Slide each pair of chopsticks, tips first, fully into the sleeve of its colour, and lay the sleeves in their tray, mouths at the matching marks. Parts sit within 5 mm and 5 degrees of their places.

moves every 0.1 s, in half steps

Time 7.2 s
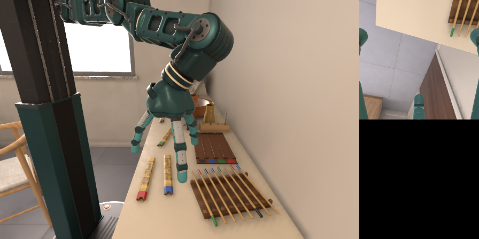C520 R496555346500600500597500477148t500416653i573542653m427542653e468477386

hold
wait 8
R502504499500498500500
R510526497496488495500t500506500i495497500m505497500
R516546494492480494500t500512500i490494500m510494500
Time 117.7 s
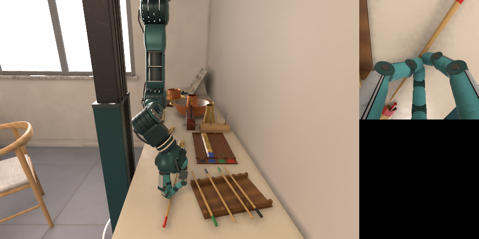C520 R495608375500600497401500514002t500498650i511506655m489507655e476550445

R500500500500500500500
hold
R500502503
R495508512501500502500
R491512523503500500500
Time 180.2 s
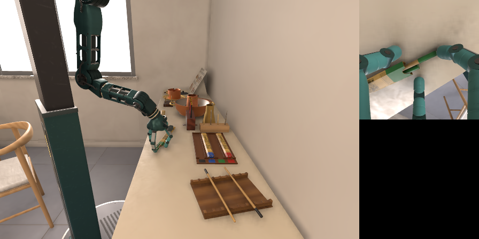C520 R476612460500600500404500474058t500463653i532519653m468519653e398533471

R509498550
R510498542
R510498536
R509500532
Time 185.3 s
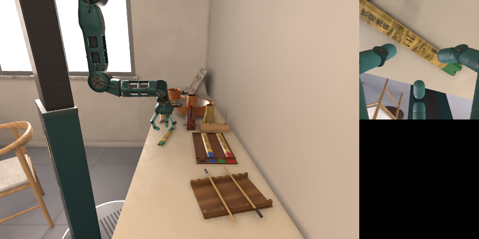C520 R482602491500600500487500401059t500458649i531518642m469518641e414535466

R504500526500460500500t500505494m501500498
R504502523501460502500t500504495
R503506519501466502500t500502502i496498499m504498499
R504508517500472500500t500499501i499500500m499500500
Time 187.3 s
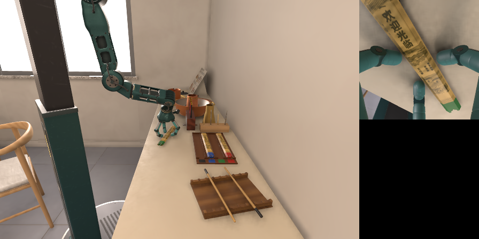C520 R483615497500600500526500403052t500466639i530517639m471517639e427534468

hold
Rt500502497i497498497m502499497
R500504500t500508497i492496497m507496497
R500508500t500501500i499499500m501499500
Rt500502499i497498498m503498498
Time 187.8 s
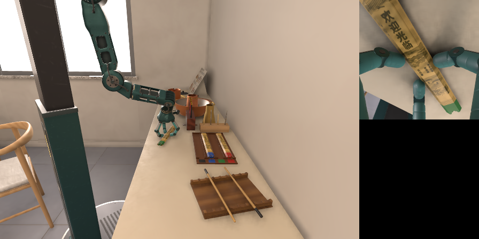C520 R483616497500600500526500403043t500470637i526515637m474515637e427534468

Rt500501498i497498498m503498498
R500502500t500503498i496498497
Rt500504499i494497498m505497498
hold
hold
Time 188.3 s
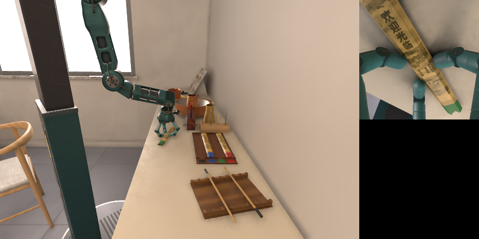C520 R483616497500600500526500403039t500473636i525515636m477513635e427534468

R500472500
R500444500
R500428500t500502499
R499432498
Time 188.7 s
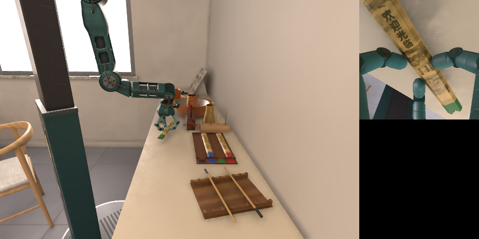C520 R483605497500600500526500404037t500474635i524514636m478513635e424534468

R499458498
R500486500
hold
R501500502
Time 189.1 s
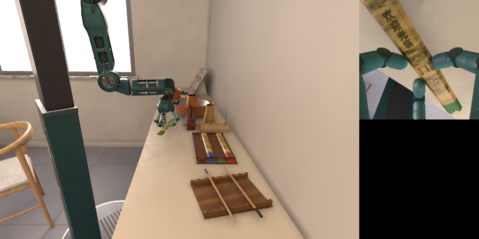C520 R483601497500600500526500403036t500474635i524514636m478513635e423535467

B499500499
B494500491
B484500476
B472501457
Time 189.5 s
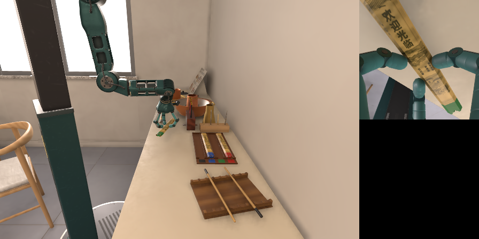C520 R482602492500600499523499403036t500474635i524514636m478513635e421535465

R498498494 B462502441
Rt500501500i497498499m501499500 B455503432
B452503429
R497498500 B453503431
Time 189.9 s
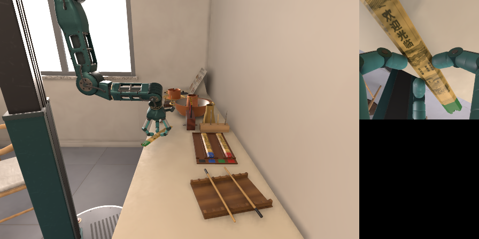C520 R472601464500600500503500400036t500474636i524514637m478513635e409535451

B458503437
B465502448
B475501464
B488501483
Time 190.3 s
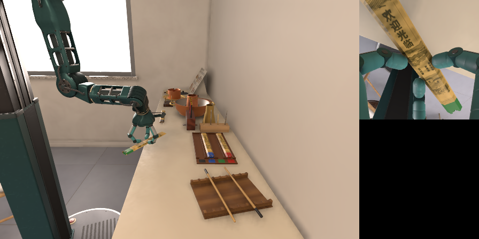C520 R462601447500600500490500400036t500474636i524514637m478513635e396535441

B502501492
R507502505 B515501490
R507504505 B528500479
B540499467
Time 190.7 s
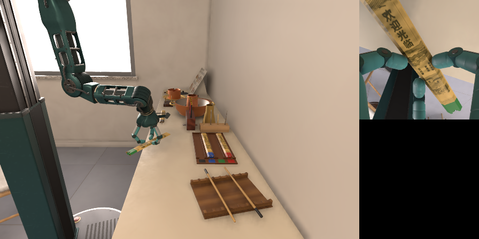C520 R469601445501600500486500401036t500474636i524514637m478513635e401535442

B550499458
B557498453
B563497447
B566497445
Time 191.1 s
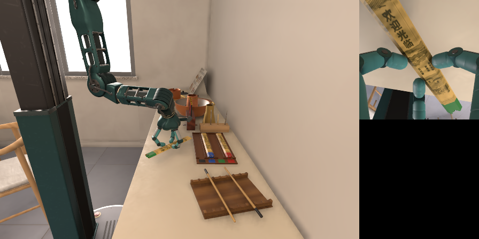C520 R493601438500600500472500404036t500474636i524514637m478513635e424535444

R502500499 B566497447
B562497449
B556498453
B548498461
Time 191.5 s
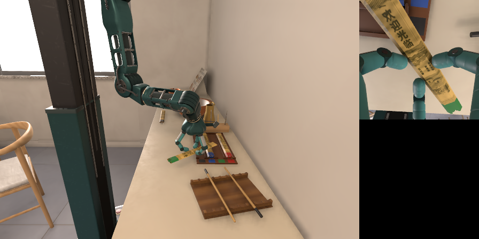C520 R518602427500600500459500409036t500474636i524514637m478513635e450535442

B537499470
B525499479
B512500491
R494496502
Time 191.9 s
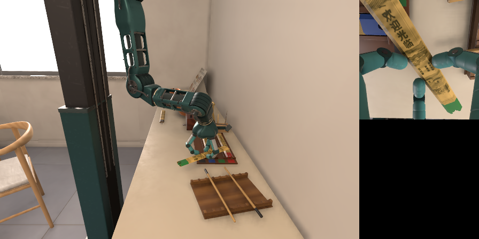C520 R526602421500600500454500411036t500474636i524514637m478513635e461535440

hold
hold
hold
hold
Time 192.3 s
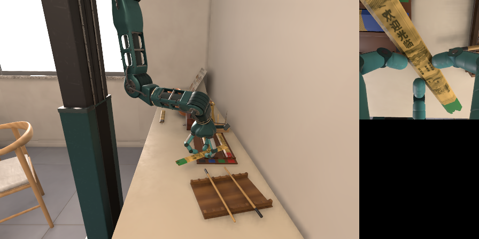C520 R524601422500600500454500411036t500474636i524514637m478513635e461535440

hold
hold
hold
R506496519500488500500
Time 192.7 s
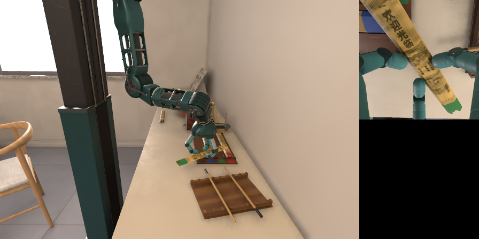C520 R525601422500600500455500411036t500474636i524514637m478513635e461535440

R517496541500474500500
R529496565500458500500
R538496581500448500500
R541496591500442500500
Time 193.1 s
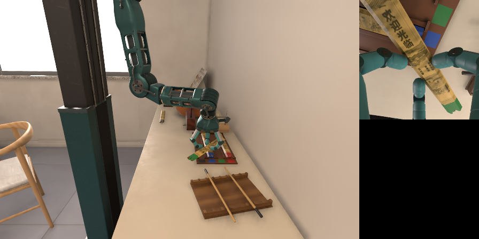C520 R531600436500600499485499401036t500474636i524514637m478513635e465534440

R540498592502440499500i496498498
R538506594503440500500i495497498m502499499
R540512592503440500500
R540516590501442502500
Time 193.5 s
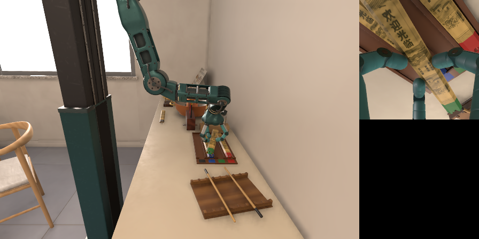C520 R540602456500600500528500404036t500474636i524514637m478513635e478532442

R538516584500448500500
R527520559502462499500
R513522534502478499500
R502516511
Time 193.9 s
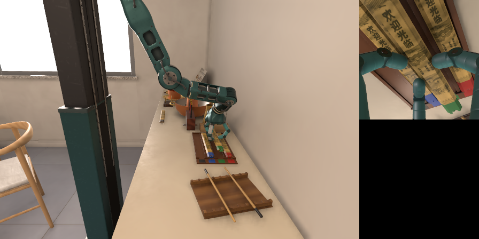C520 R544607467500600499550499414036t500474636i524514637m478513635e491527447

hold
R500500497
hold
hold
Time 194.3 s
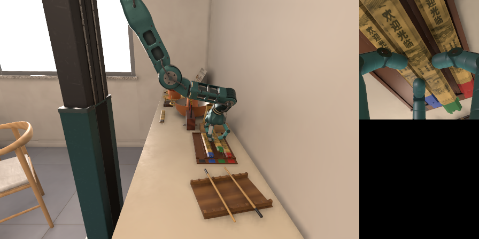C520 R544607467501600500550500414036t500474636i524514637m478513635e491527447

R501512502
R503522500
R502522499
R500518497
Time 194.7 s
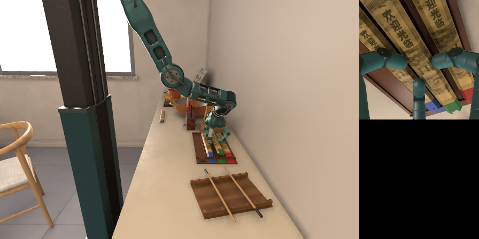C520 R545611467500600500550500413036t500474636i524514637m478513635e493526447

R500516500
R500514500
hold
R500502500
